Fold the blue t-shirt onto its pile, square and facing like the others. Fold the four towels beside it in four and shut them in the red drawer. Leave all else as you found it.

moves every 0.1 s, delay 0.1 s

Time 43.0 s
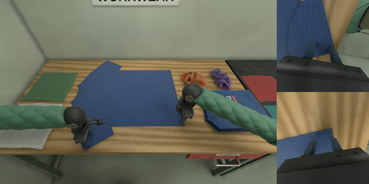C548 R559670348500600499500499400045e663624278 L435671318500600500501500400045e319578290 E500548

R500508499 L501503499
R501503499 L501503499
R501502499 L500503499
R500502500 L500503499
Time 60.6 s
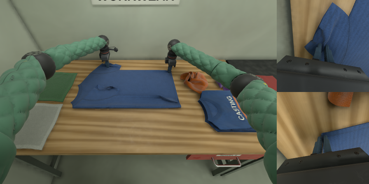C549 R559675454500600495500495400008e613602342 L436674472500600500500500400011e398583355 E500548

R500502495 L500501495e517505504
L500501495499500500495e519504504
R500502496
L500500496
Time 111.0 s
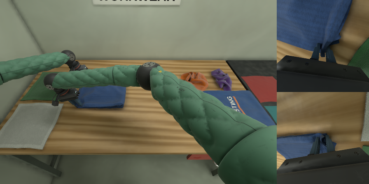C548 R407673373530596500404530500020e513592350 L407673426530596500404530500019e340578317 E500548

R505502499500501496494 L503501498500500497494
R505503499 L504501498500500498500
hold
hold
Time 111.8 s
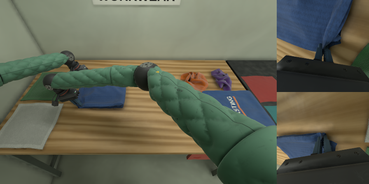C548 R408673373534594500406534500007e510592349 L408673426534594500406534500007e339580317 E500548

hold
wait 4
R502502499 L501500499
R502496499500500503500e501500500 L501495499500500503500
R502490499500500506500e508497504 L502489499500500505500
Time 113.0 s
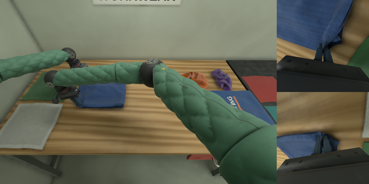C549 R409669372527596500404527500006e517589351 L409668426527596500404527500006e340576317 E500548

R501487499500500504500 L502488499
hold
hold
hold
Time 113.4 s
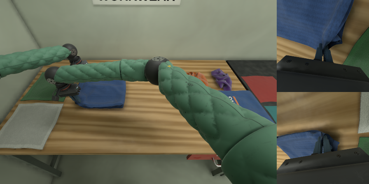C548 R409664373521598500402521500005e521588354 L409664426521598500402521500006e339573318 E500548

hold
hold
hold
hold
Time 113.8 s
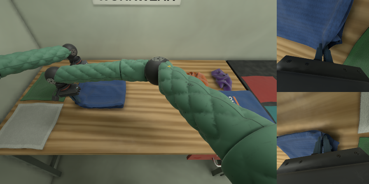C549 R409664373521598500402521500005e522588353 L409664426521598500402521500006e340573318 E500548

hold
hold
hold
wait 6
R503491498500500502500 L503491499500500502500
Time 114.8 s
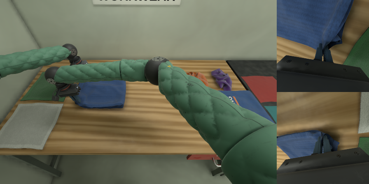C549 R409664373521598500402521500005e521588353 L409664426521598500402521500006e340573318 E500548

R506483498500500504500 L506482499500500504500e507494509
R510474499500500506500 L511473499500500506500e508488511
R513469499500500506500 L513468499500500507500e509487512
R515467499500500506500 L515466499500501507500e511487514
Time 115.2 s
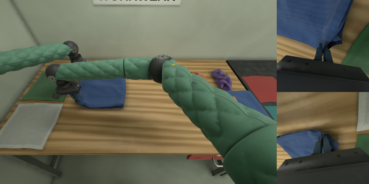C549 R411659372517599500401517500005e527587355 L411659425517599500401517500006e340569319 E500548

R516467499500500506500 L516467499500501506500e512488515
R517469499499500506500e524492507 L518468499500500506500
R518469499499500506500 L518469499500500506500
R520470499500500505500 L519470499500500506500
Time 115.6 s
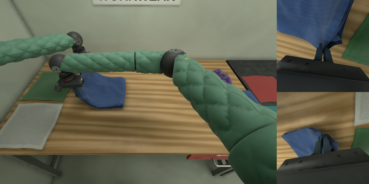C549 R417646372508600500400508500005e539582359 L417645426508600500400508500006e342562323 E500548

R521470499500500505500 L521469499500500505500
R522470499500500504500 L523469499500500504500
R522471499 L522470499
R522471498500500501500e519488503 L522471499500500501500e514491515
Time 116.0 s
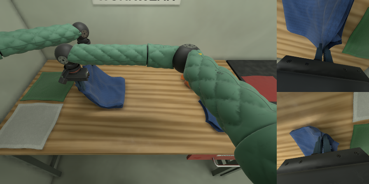C549 R425634372501600500400501500005e550579361 L425634425501600500400501500006e346557327 E500548

R522472498 L522472499e515490514
R523471499 L524471499
R524472499 L525472498
R524472499 L525472499
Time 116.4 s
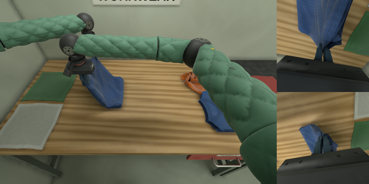C549 R434623372500600500400500500005e560573363 L433623425500600500400500500006e349552331 E500548

R525472500 L524472499
R525473498 L524472499
R525473499e510496500 L526472499e520491515
R525472499e520488500 L526472499e521490516
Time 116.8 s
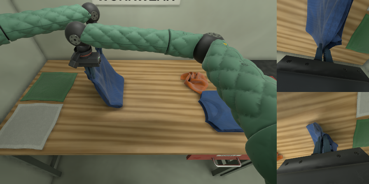C549 R443613372500600500400500500005e569568363 L443612425500600500400500500006e354548335 E500548

R526473499e521485500 L525472499e521490516
R526472499 L526472499
R525474498 L526474498
R526473499 L526473499
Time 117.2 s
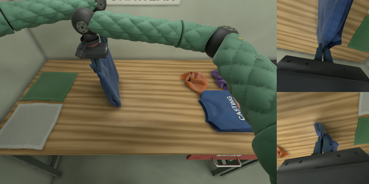C549 R453602372500600500400500500005e578562363 L453601425500600500400500500006e360542339 E500548

R526474499 L525473499
R526473499 L527473499
R526473498e522477496 L526474498e524490514
R526474498e524467495 L526473499e516494508
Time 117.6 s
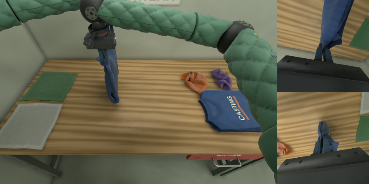C549 R463591372500600500400500500005e587557361 L463591425500600500400500500006e366538343 E500548

R526472498e524471494 L526472498e526490514
R526474497e522486494 L526474497e526490513
R525475497e520493494 L525474496
R520478497 L521478497
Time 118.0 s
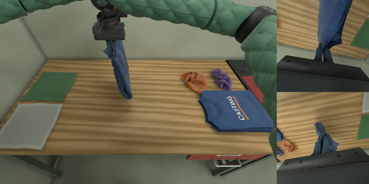C549 R474581372500600500400500500005e597545359 L473581425500600500400500500006e373532347 E500548

R514485496 L515485497
R507492497 L507492498
hold
hold
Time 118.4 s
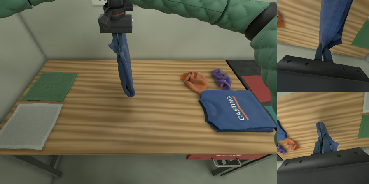C549 R479575371500600500400500500005e602543357 L479575424500600500400500500006e377529349 E500548

R500498499
hold
L502498498
hold
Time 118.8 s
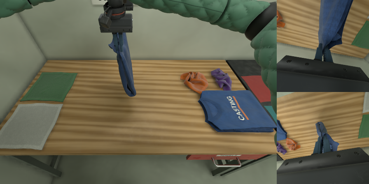C549 R479575371500600500400500500005e602543357 L479575424500600500400500500006e377530348 E500548

R502498498 L503498497
hold
hold
hold
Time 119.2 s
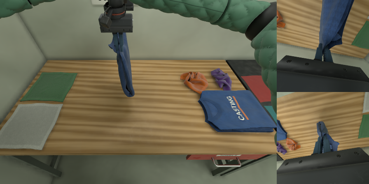C549 R480575371500600500400500500005e602543357 L479575424500600500400500500006e377529348 E500548

hold
hold
hold
hold
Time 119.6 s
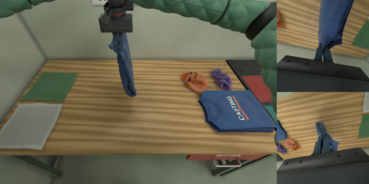C549 R480575371500600500400500500005e602543357 L479575424500600500400500500006e377530348 E500548

hold
hold
hold
hold
R507498497500496501500 L500498497500496501500
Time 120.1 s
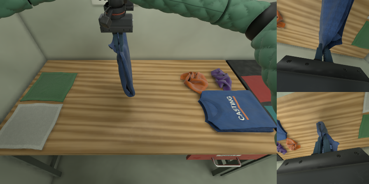C549 R480575371500600500400500500005e602543357 L479575424500600500400500500006e377530348 E500548

R515498496500492501500 L500498495500492501500
R524498495500487500500 L499498493500487500500
R528498494500484500500e524495490 L500497491500484500500
R530498495500483500500e528485487 L499498489500483500500
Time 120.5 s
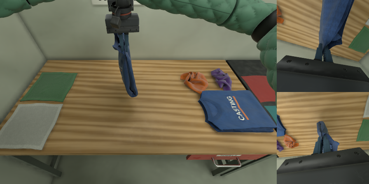C549 R486575370500600500401500487005e607544355 L479575422500600500401500487006e377529348 E500548

R530498496500482500500e528491487 L499498487500482500500
R530499497500482500500e526504488 L498498487500482500500
R530499498500482500500e525508488 L499498487500482500500
R529498499500483500500 L500499486500483500500
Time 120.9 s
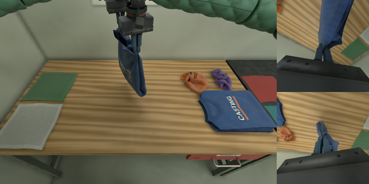C549 R498575369500600500407500462005e619539350 L478575418500600500407500463006e373528347 E500548

R528498499500482500500 L501498484500482500500e500499500
R527499500500483500500 L501498483500483500500e499498499
R527498501500482499500 L501498482500482500500
R526498502500482499500 L501498482499483500500
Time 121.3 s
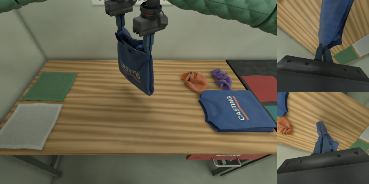C549 R509575370499600500419500441005e629541344 L478574412500600500419500441006e371527345 E500548

R525498503500483500500 L501498482499483500500
R525499505500483500500 L502498481500482500500
R524499505500483499500 L503499480500482500500
R523499505500482499500 L504498478500482500500e501497500
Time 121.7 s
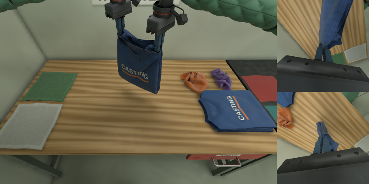C549 R520575372500600500436500423005e638543339 L479574405500600500437500423006e368526343 E500548

R522498505500482500500 L504498478500483500500
R521498506500482500500 L505498477500483500500
R521498507500482500500 L506499478500482500500
R520499508500482500500 L508498477500482500500
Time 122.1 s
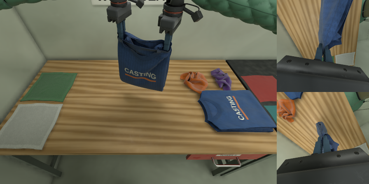C548 R529575374500600500458500409005e644545334 L480575396500600500458500409006e366524342 E500548

R518499507500483500500e508503493 L508498477499483500500
R517498508500482499500 L509498476499483500500
R516497508501482499500 L510498476500482500500e504496502
R514498508501483500500 L511498477500482500500e506495503
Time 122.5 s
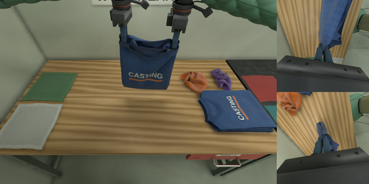C548 R537575378500600500482500402005e649546330 L484574387500600500482500402006e366523341 E500548

R513499507500483500500 L511499476500483500500e508497504
R513499508500482500500 L513499476500483500500e507497504
R512498509500482500500 L514499476500482500500
R511498509500482500500 L515498476500482500500
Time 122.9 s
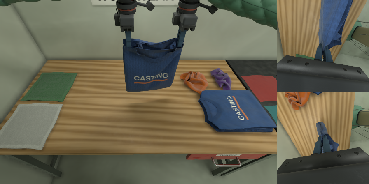C548 R542575382500600500507500400005e652547327 L489575378500600500506500400006e368519342 E500548

R510498508500482500500 L516499475500482500500
R508498507501482500500 L516498476500482499500
R507498507501483500500 L517498477500483499500
R506498507500482500500 L518498477499483500500e516492507
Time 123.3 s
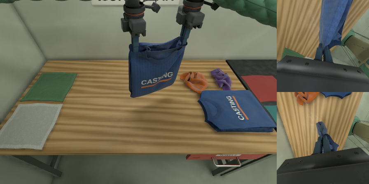C548 R547575386500600500532500405005e654548326 L496575369500600500532500405006e372516343 E500548

R505498507500483500500 L519498477499483500500e519492508
R505498506500482499500 L520498478500482500500e520493508
R504498506500483499500 L521499478500482500500e521495509
R503498505500483500500 L522499479500482500500e522495509
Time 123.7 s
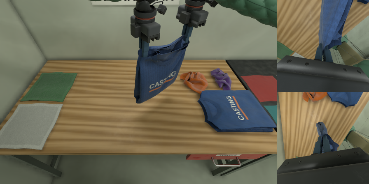C548 R549575389500600500555500416005e654549325 L504575360500600500554500416006e379512346 E500548

R501498505501483500500 L523498480500483499500e524495509
R501499504501482500500 L523498480500483499500e525494508
R500498503500482500500 L524498480500482500500
R500498502500482500500 L525499481500482500500
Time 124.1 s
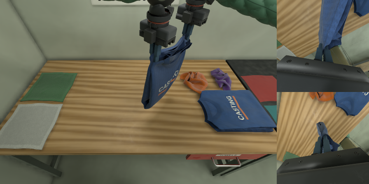C548 R551575392500600500573500432005e654549325 L514574352500600500573500432006e388507348 E500548

R499498502500482500500 L526498483500482500500
R499498501500482500500e496502504 L526498484500483499500
R498498500500483500500 L526498484500483499500
R497498498501482500500 L527499485500482500500
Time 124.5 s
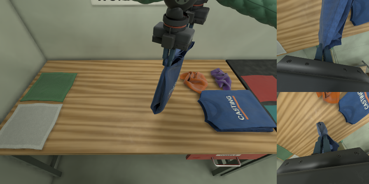C548 R551575393500600500588500453005e653550326 L525574346500600500588500452006e399503351 E500548

R497498498501482500500 L527498486500482500500e532491505
R497498497500482500500 L528498486500483500500e533491504
R497498497500483500500 L528498487500483499500e532493503
R496498495500482500500 L529499489500482499500
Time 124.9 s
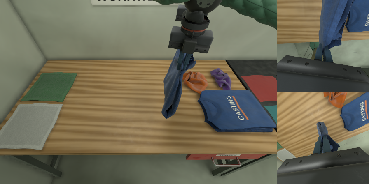C548 R550575392500600500597500476005e653550326 L537575340499600500597501475006e412497352 E500548

R496498495500483500500 L527498491500483500500
R496498495500487500500 L521498492500487500500
R497498495500491500500 L515498494500490499500
R497498496500494500500 L507498496
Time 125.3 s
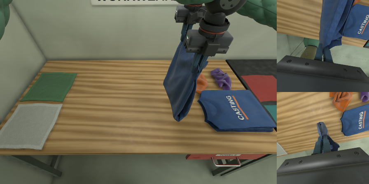C548 R549575391500600500600500497005e652551326 L547574337499600500600501497006e424494352 E500548

hold
R498498499
hold
hold
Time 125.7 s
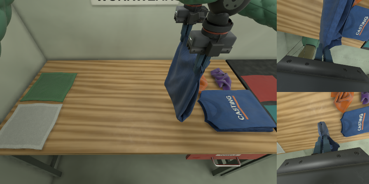C548 R548575390500600500600500500005e652551327 L548574337500600500600500500006e426493352 E500548

hold
L498499499
R497498498 L497499499
hold
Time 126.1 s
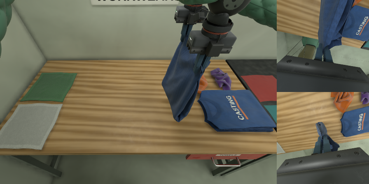C548 R549575390499600500600501500005e652551326 L548575337500600500600500500006e426493352 E500548

R497499499
L498498499
hold
hold
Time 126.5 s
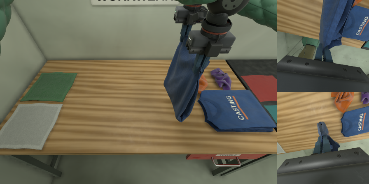C548 R548575390500600500600500500005e652551327 L548574337500600500600500500006e425493352 E500548

hold
L499499498501499500500
hold
L499498498500500500500
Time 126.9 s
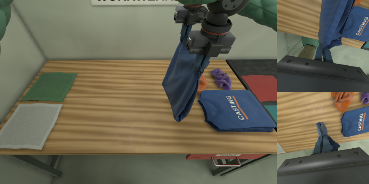C548 R548575390500600500600500500005e652551327 L548575337500600500600500500006e425493352 E500548

hold
hold
B500498500
B500493500
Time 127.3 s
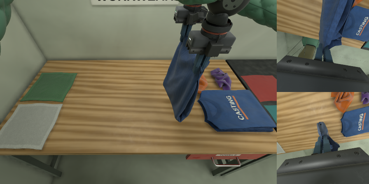C548 R548575390500600500600500500005e652551327 L548574337500600500600500500006e425493352 E500548

B500488500
L501499499 B500484500
B500480500
B500475500
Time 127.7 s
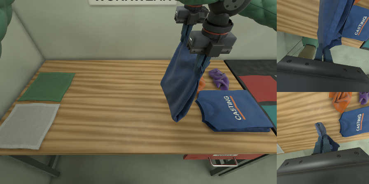C548 R549575390500600500600500500005e652551326 L549575337500600500600500500006e426493352 E500548

B500470500
B500467500
B500463499
B500459499
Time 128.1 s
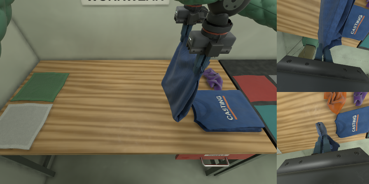C548 R549575390500600500600500500005e651551326 L548575337500600500600500500006e424493352 E500548

B500455499
B500453500
B500451499
B501449499
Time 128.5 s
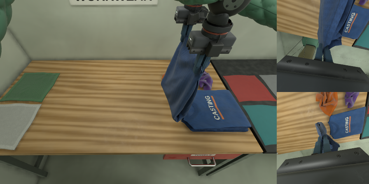C548 R549575390499600500600501500005e650551326 L548575337500600500600500500006e424493352 E500548

B501446499
R499498499 B500446500
B500444500
B500444500
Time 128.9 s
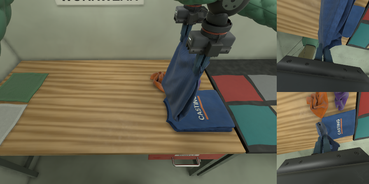C549 R548575390500600500600500500005e649551326 L548575337500600500600500500006e423493352 E500548

B500443499
B500443499
B500445499
B500446499
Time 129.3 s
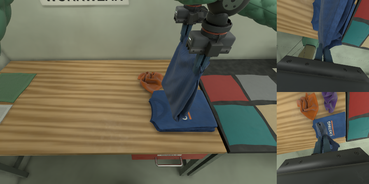C548 R548575390499600500600501500005e649551327 L548575337500600500600500500006e422493352 E500548

B500446500
B500448500
B500450500
B500454499
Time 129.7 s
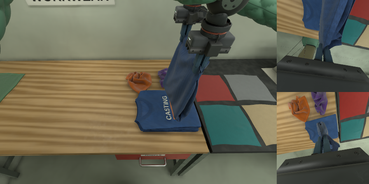C548 R548575390500600500600500500005e649551327 L548575337500600500600500500006e422493352 E500548

B500456499
B500459499
B501463500
B500467500
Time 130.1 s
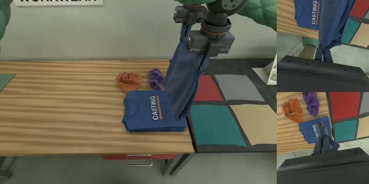C548 R548575390499600500600501500005e649551327 L547575337500600500600500500006e422493352 E500548

B500469500
B500474500
B500479500
B500484500
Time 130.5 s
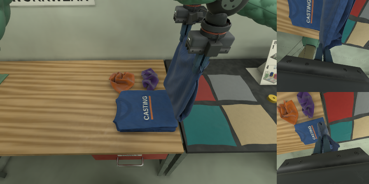C548 R548575390499600500600501500005e650551327 L547575337500600500600500500006e423493352 E500548

B500488500
B500493500
hold
hold
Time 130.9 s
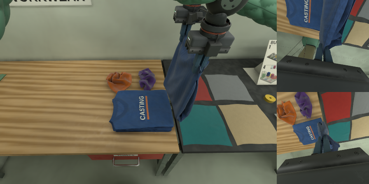C548 R547575390499600500600501500005e651551327 L547575337500600500600500500006e424493352 E500548

hold
hold
hold
hold
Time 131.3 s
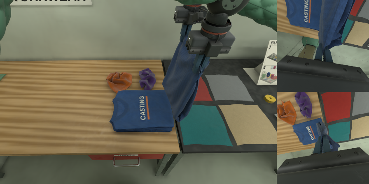C548 R548575390500600500600500500005e652551327 L548575337500600500600500500006e426493352 E500548

hold
hold
hold
hold
